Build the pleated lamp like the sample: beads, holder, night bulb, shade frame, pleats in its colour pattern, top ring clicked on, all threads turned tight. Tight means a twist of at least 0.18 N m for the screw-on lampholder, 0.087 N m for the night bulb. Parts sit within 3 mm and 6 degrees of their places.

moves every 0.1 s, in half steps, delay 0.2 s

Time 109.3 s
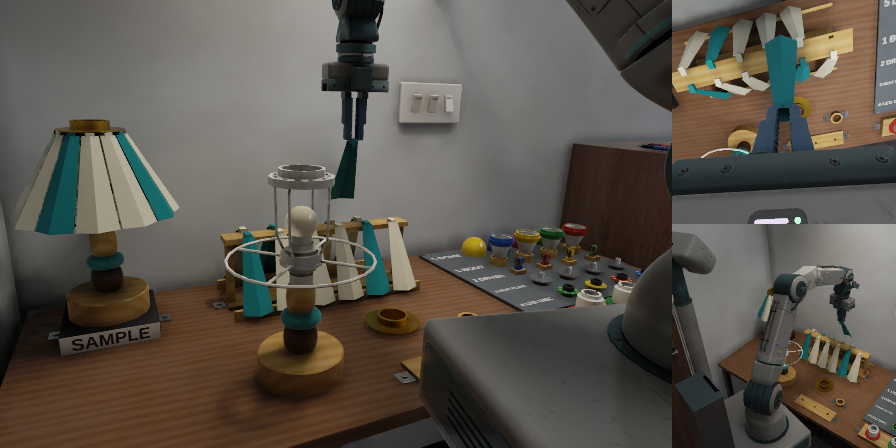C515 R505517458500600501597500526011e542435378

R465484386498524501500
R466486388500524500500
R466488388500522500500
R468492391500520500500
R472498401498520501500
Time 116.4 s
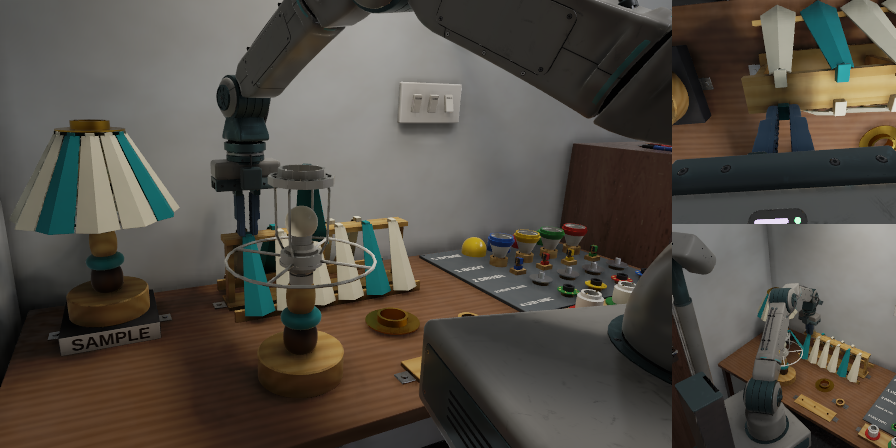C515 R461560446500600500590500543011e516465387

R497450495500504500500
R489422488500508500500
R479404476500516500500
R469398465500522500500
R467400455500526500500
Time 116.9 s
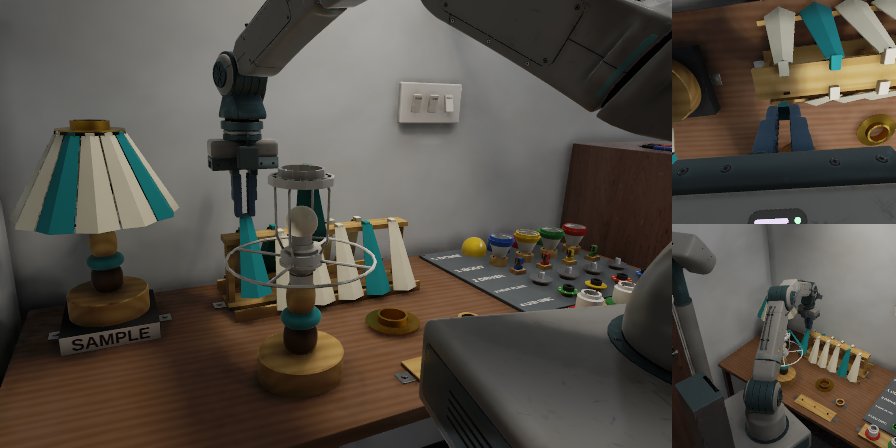C515 R459546444500600500593500537011e517459384

R469402446498530501500
R475406435498532501500
R482414423497532499500
R491424412499530498500e510448433
R503434404499530498500e520442426
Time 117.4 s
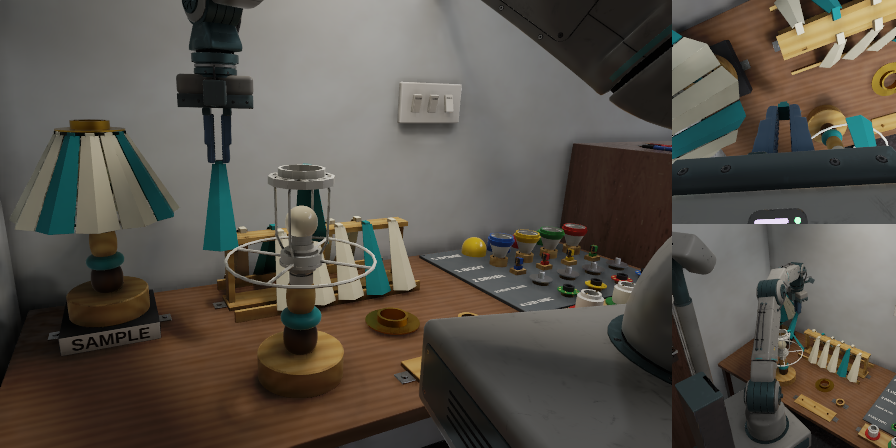C515 R452520427500600499600500510011e518449372

R516442398500528500500e534436424
R527450397498524501500e546436428
R540462398498520501500
R552472402497516499500
R565484406499512498500
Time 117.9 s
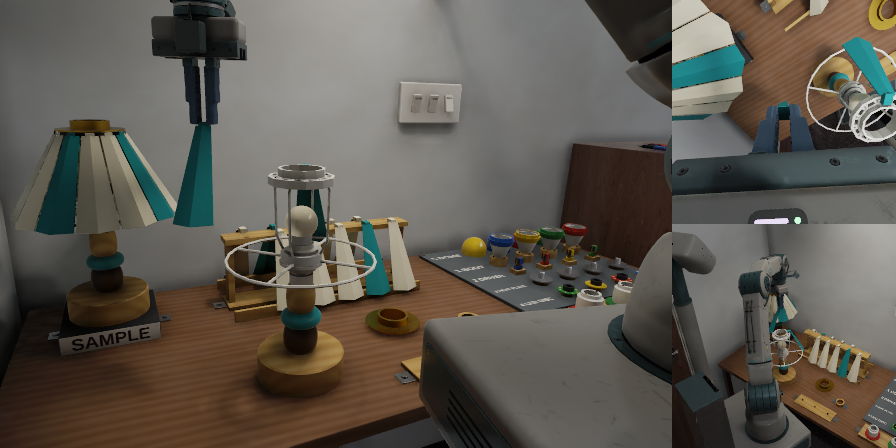C515 R457508404499600499599501490011e527434354

R576496413
R587512425499498498500
R594526439497492499500
R589538460497490499500
R576548478498490501500
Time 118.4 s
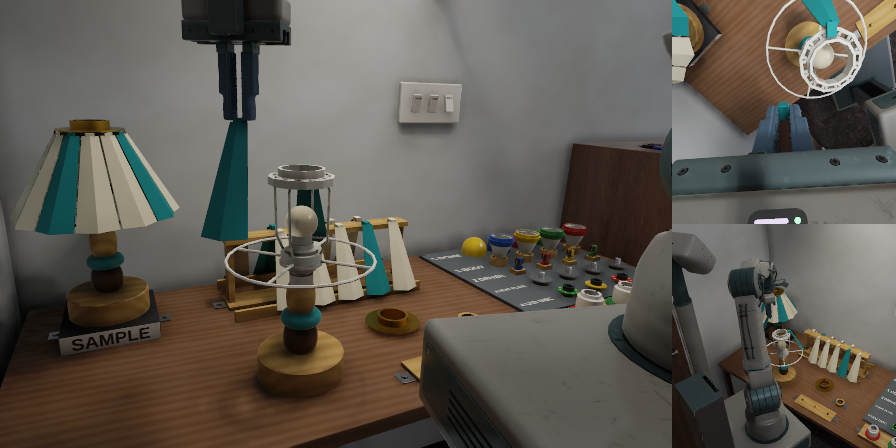C515 R477509384500600498599500487011e548421343

R554546495500492500500
R529536507
R509520511
R502508506
R501502502
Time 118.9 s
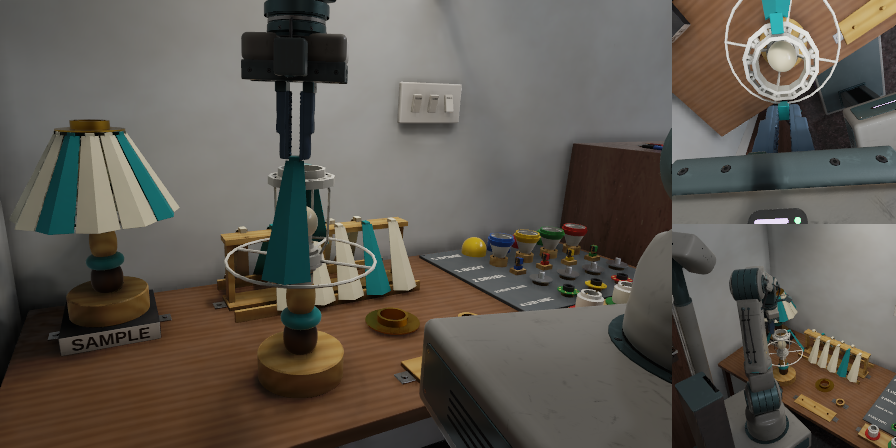C515 R488518382499600498600500492011e555419342

hold
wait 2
R501504502
R501508502
R501512502
R500512500
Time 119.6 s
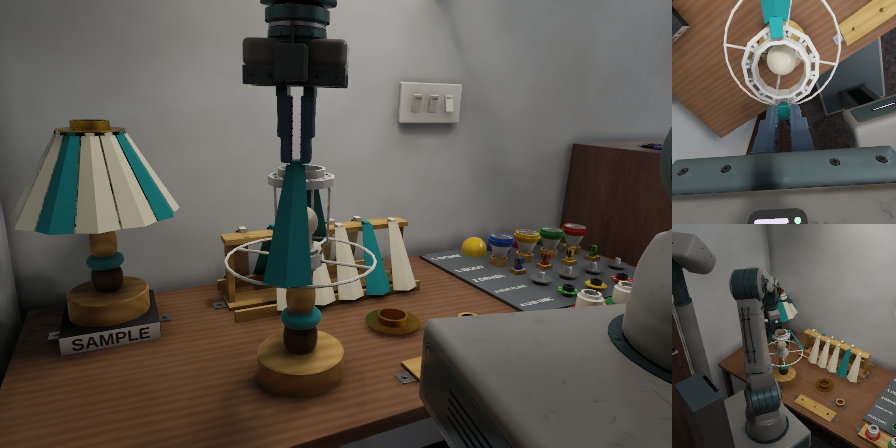C515 R489519382499600498600500492011e554419342

R500510500
R500508500
hold
hold
hold
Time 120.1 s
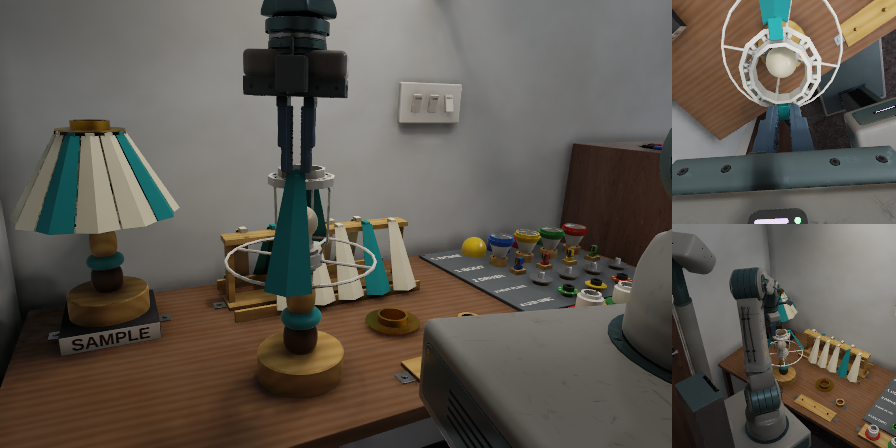C515 R489522383500600498600500492011e553419343

R500500500499498498507
hold
R500500500500500500500
hold
R500492500
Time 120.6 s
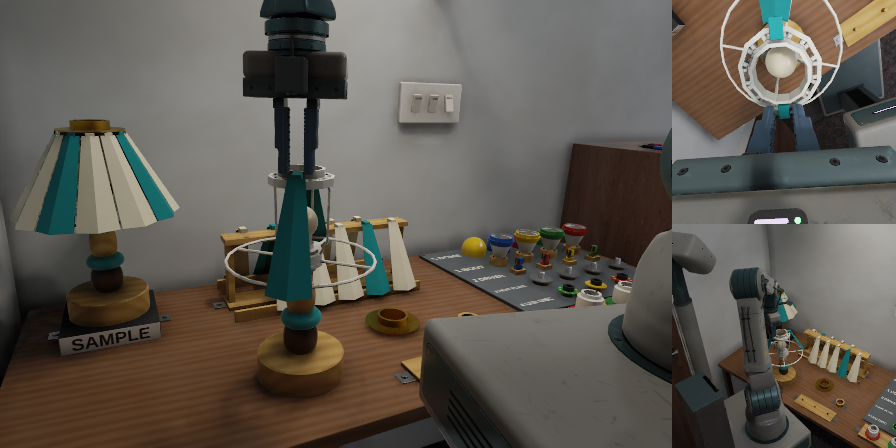C515 R489522383500600497600500493018e553419343

R500478500
R501464504500500500504
R503456515500498500500
R504462531500494500500
R506480552500492500500
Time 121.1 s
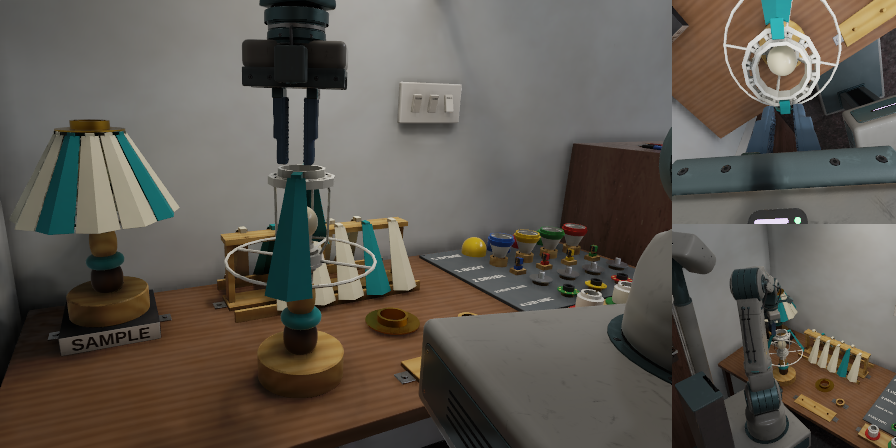C515 R489517383500600498600500493022e555418342

R509498574500488500500
R510510594502484499500
R512516608502482499500
R514522611500482500500
R514524611501482502500e454528550
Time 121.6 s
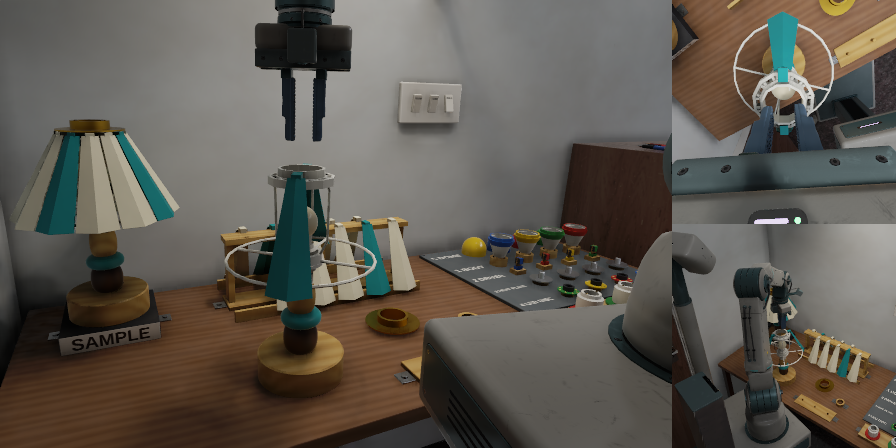C515 R490514400500600498600500503022e550421349

R514528611503482501500
R512532608503482501500
R512538608500484500500
R511542606500484500500
R511546603502484499500
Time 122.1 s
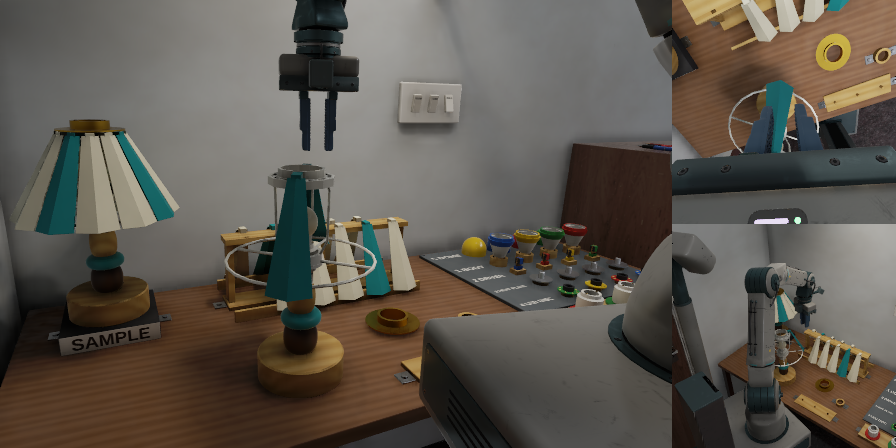C515 R493521427500600498598500518022e539430364

R511550599503484501500
R511554599503484501500
R511558599501484502500
R509560595500484500500
R509558588500486500500
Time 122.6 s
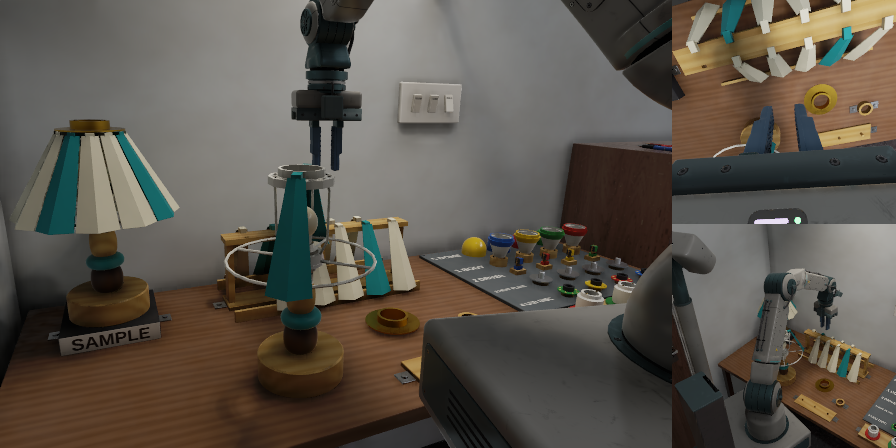C515 R496534453500600499595500532022e533444384

R509552574503488501500
R506548556503492501500
R505552535503494501500
R502554521
R501544509
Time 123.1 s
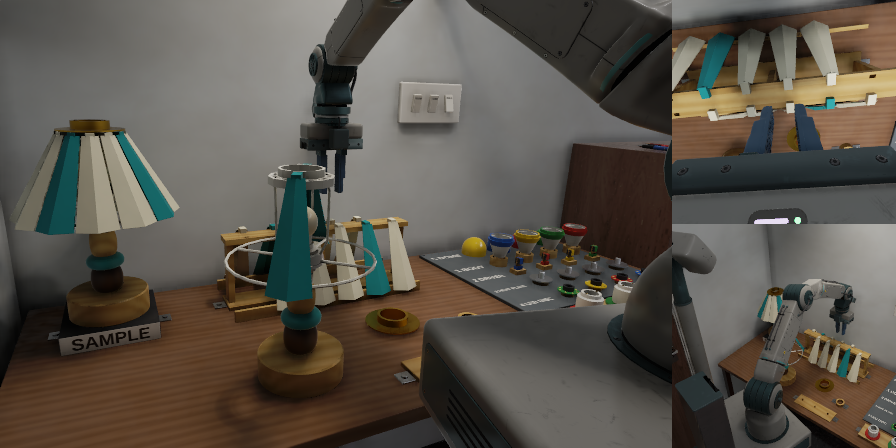C515 R498549473500600499591500542022e532459398

R499524503
R500510500
hold
hold
hold
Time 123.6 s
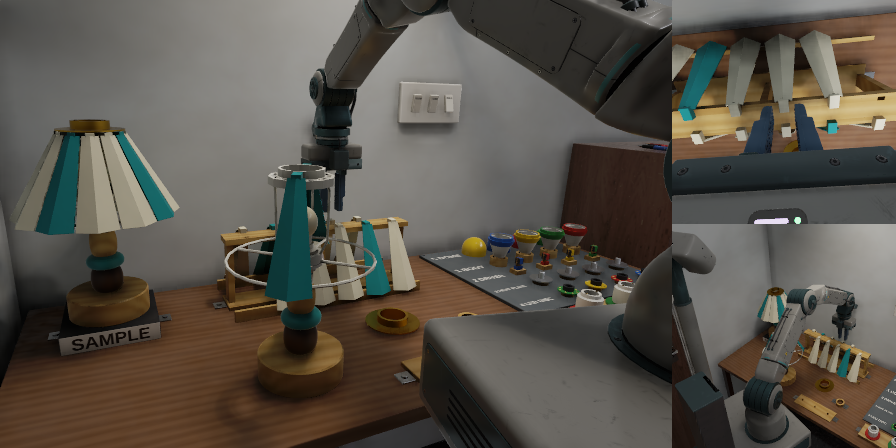C515 R498555474500600500591500542022e531462400

R498510501
R498522501
R498526501
R500520500
R500510500
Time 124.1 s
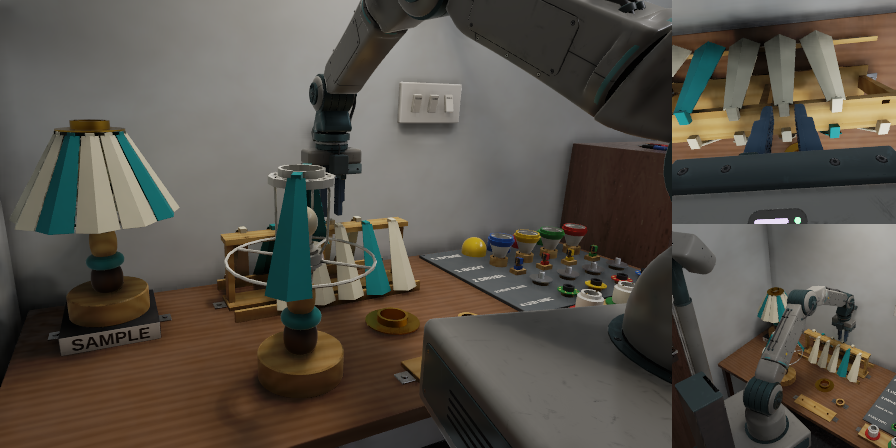C515 R498559474500600500591500542022e531464401

hold
hold
R500500500500500500488
hold
hold
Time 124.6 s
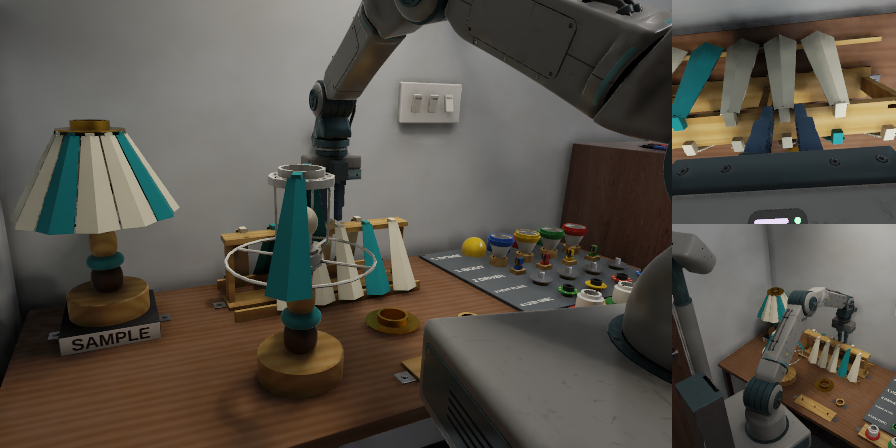C515 R498560474500600500591500542011e531465401

R500500500500500500497
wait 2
R500492500e497498495
R500476500e499490491
R498450497e503478486
R493420490e507464478
R485402481e506454469
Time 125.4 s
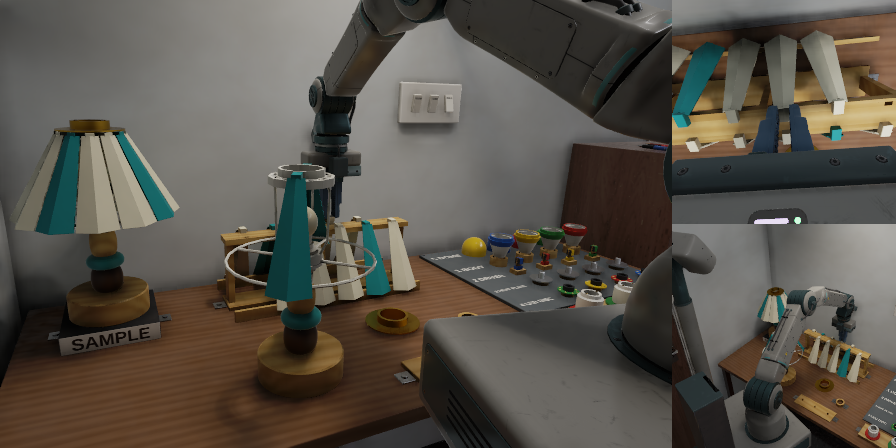C515 R497554474500600500591500542011e530463400

R476394471e504452463
R470398462e501454458
R470404452
R469412439
R470422424
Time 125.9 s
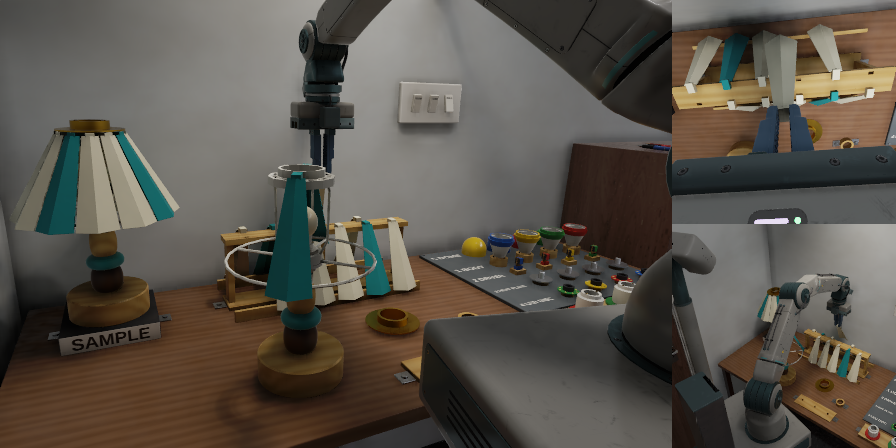C515 R492531466500600500591500542011e531451390

R474436411501498502500
R479452401
R482466394
R484474390
R486478389
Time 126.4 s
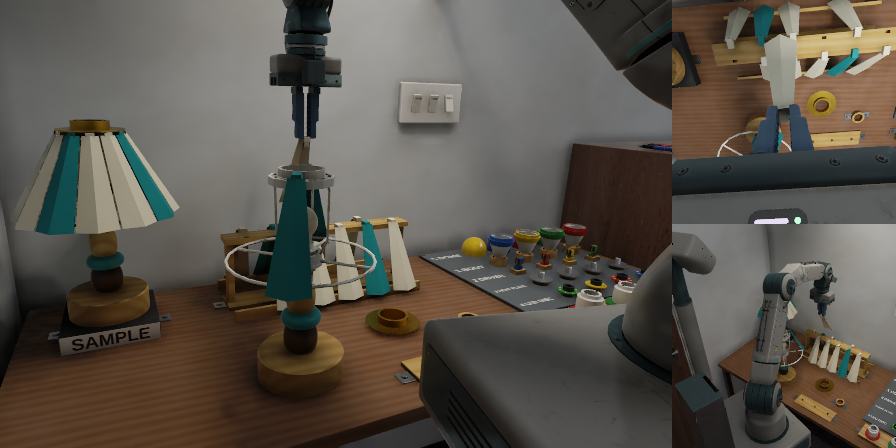C515 R486516444499600501590500543011e535436373

R489482387
R490488389
R494498391
R500510403
R508526418
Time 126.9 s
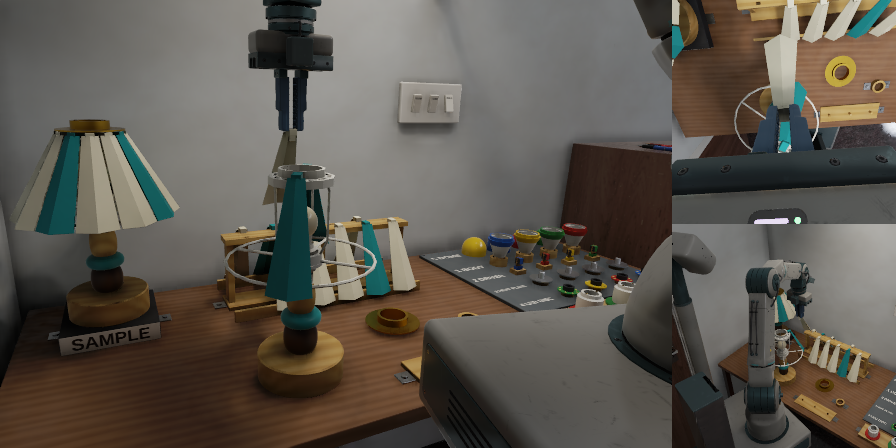C515 R483512416500600501590500543011e542426356

R510532443500498500500
R508528466
R505518482
hold
hold
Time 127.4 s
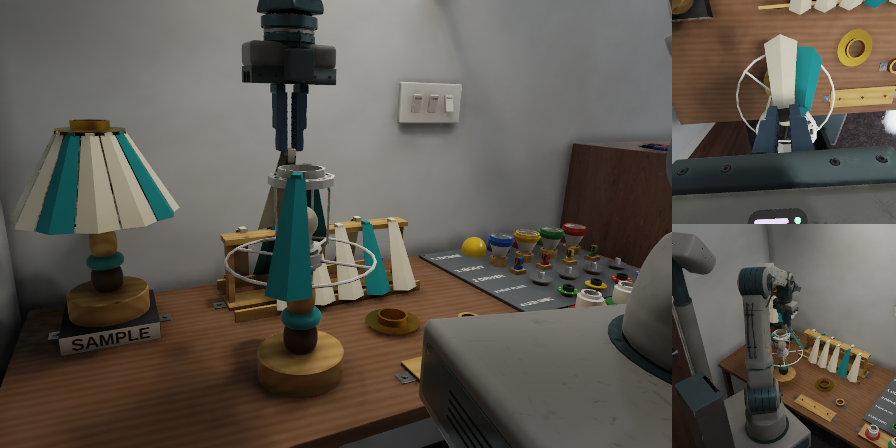C515 R485519402500600501590500544011e546423351

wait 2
R502500499
R502504499
R502508499
R502512499498502501500
R502512499
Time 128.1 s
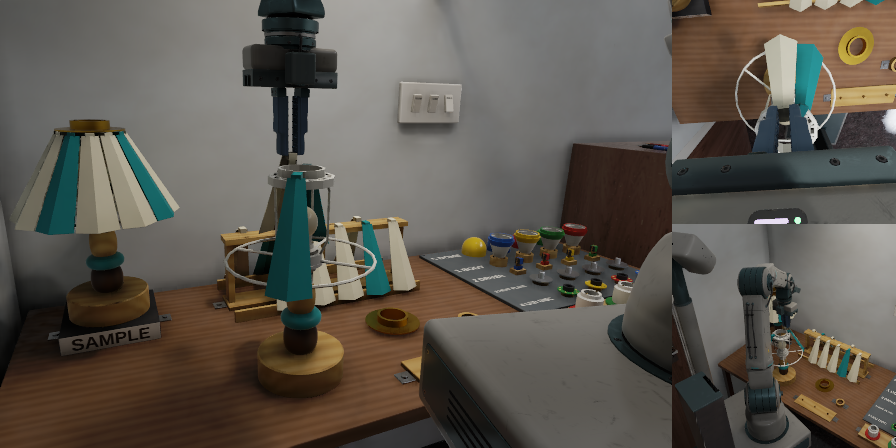C515 R485519402500600501590500544011e546423351

R502510499
R500508500
hold
hold
hold
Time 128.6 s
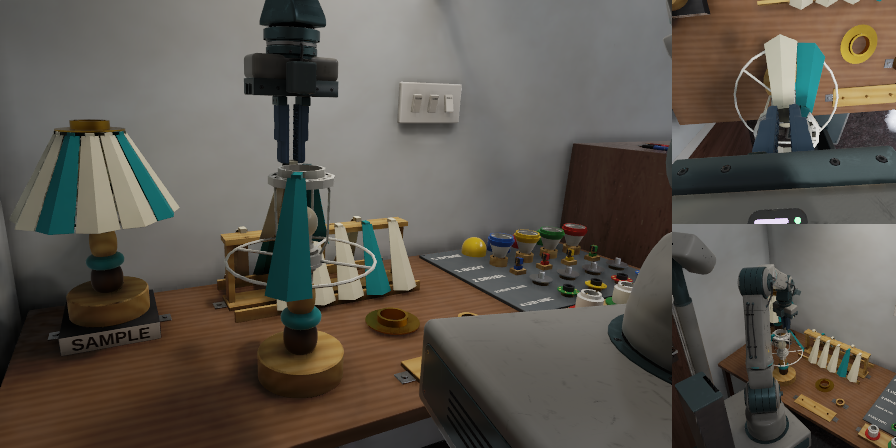C515 R485522402499600500590501543011e546423351

hold
R500500500500498500507
hold
hold
hold
R500498500
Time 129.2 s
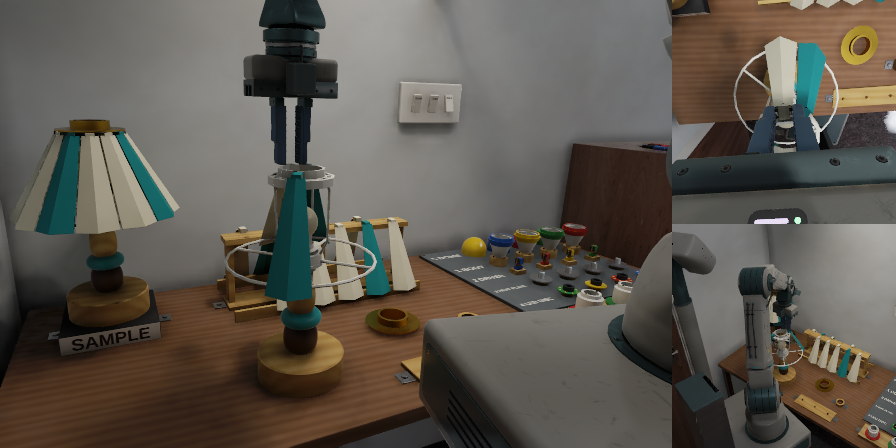C515 R485522402499600500590501544018e546423351

R500484500
R501470502500502500504
R501460509
R505462521e502498496
R503476548
R505498572
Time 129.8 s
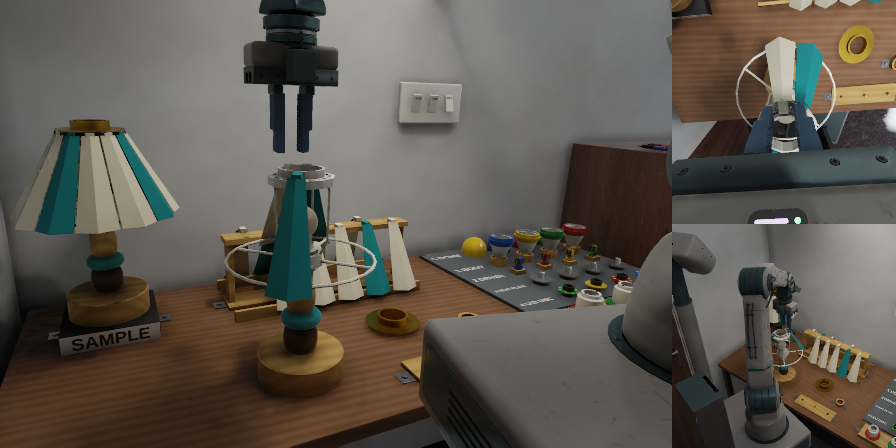C515 R485515404499600500590500543022e547422351

R508518594
R507532604
R507544604
R506556599
R508566594
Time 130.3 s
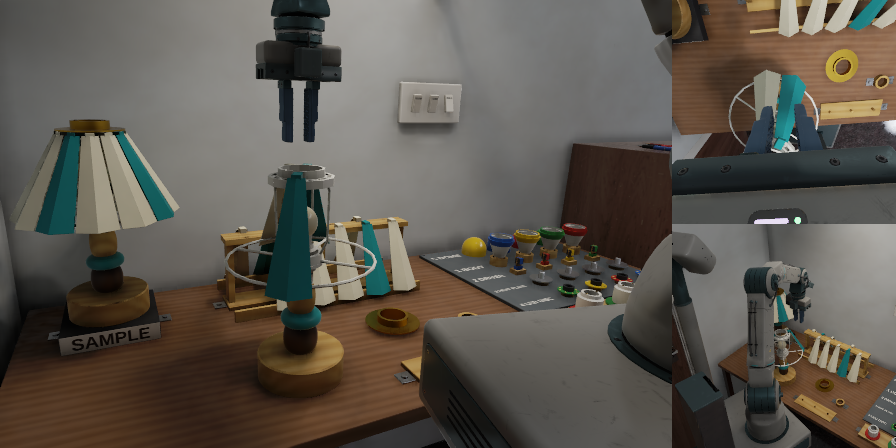C515 R486519426499600500590501543022e539429362

R505570590
R506574588
R506576585
R505572576
R504566563502502499500
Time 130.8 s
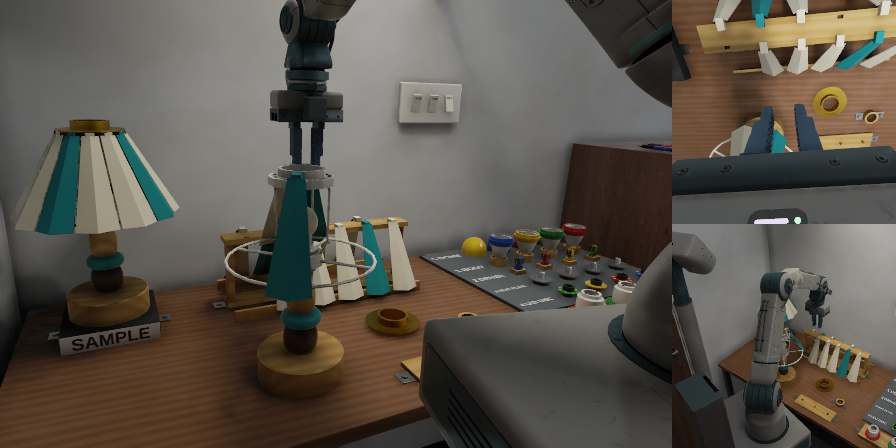C515 R488537449499600500590501543022e531443380

R502562542
R501562526500500500500
R501550512
R501534504
R500514500
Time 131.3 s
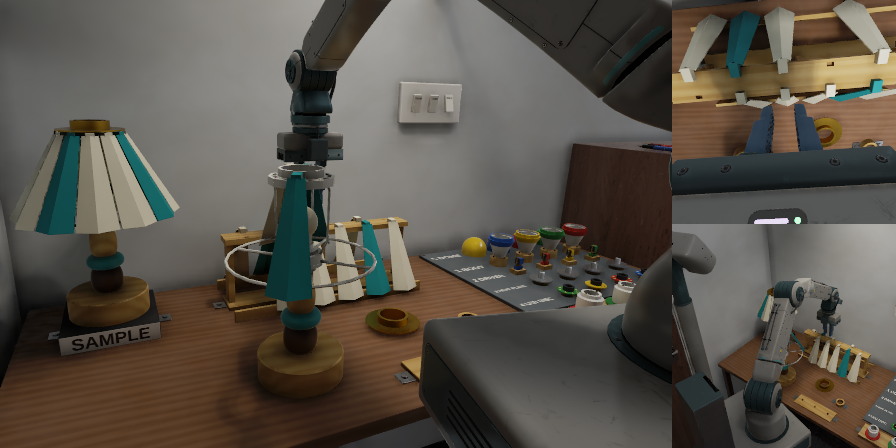C515 R488552459500600500591500542022e527455391

hold
hold
hold
hold
R502508499
R502516499
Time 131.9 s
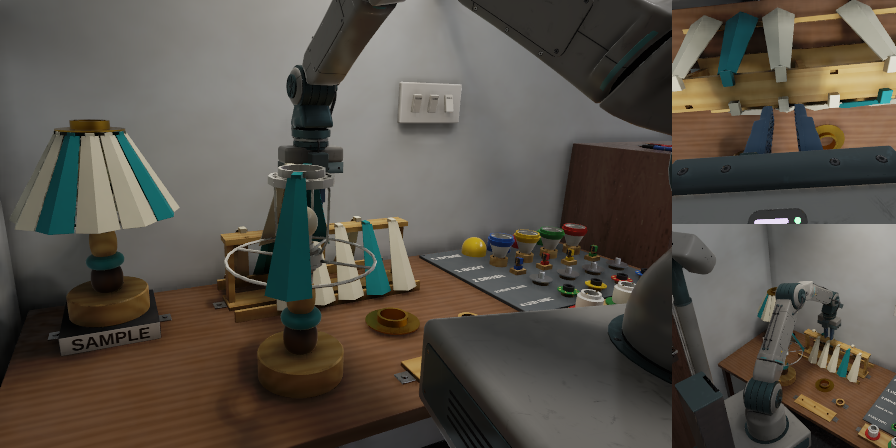C515 R488555459500600500591500543022e527456391

R501522497
R499520498
R500516500
R500512500
hold
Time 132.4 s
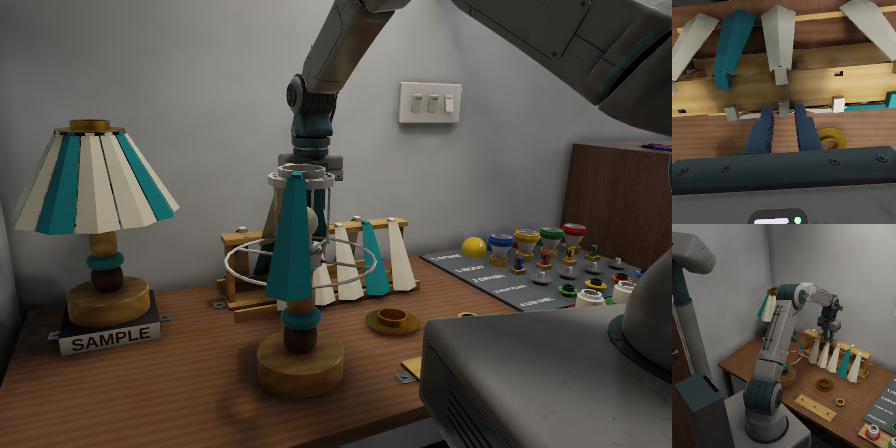C515 R488559459500600500591500543022e526458392

hold
R500500500
R500500500500500500488
hold
hold
R500500500500500500497
